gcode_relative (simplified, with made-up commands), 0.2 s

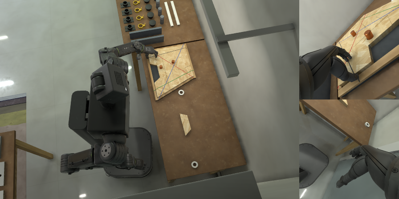R 129 -196 92, -32 0 -95, 95 0 -32, 81, tips 13 -10 103, 18 89 104, 3 90 105, -11 90 102, -24 88 86. L 245 609 35, 15 3 -99, -98 -15 -15, 49, tips 14 -7 105, 21 -69 106, 5 -69 105, -9 -36 47, -18 -35 43. Base. Camera 254 -398 1645, -2 38 -93, 100 -2 -3

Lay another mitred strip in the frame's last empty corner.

T2 G91 G1 X0.0 Y0.0 Z0.0 A0.0 B0.0 C0.0 S62.8
T2 M100 (thumb) 0.0 3.1 -0.5
T2 M100 (index) 0.0 -3.5 0.0
T2 M100 (middle) 0.0 -3.5 0.0
T2 M100 (ring) 0.2 0.8 3.7
T2 M100 (little) 0.1 2.0 3.1
